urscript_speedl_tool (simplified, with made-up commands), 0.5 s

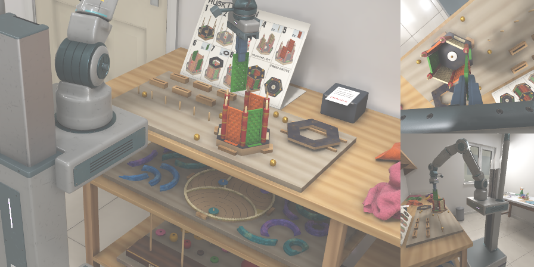R 154 759 1790, 0 100 0, -41 0 91, 4. Base. Camera 1027, 2 50 87, 100 -5 0

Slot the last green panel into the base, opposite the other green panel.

speedl(in_tool([0.003, -0.001, 0.050, 0.00, 0.00, 0.00]), a=5)
rq_move(255)
set_base([0.000, 0.000, 0.000])
